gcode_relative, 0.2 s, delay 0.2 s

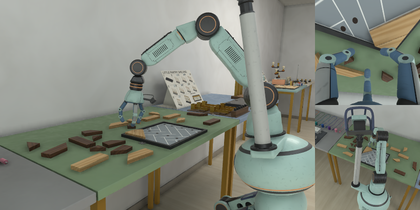R 454 282 853, 9 9 -99, 13 99 10, 69, tips 0 -43 147, 37 21 146, -37 21 147. Base. Camera -335 1126 1130, 59 -79 -17, -80 -61 2

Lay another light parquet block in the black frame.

G91 G1 X41.7 Y-14.3 Z-7.7 A-0.6 B0.9 C-10.5 S69.0
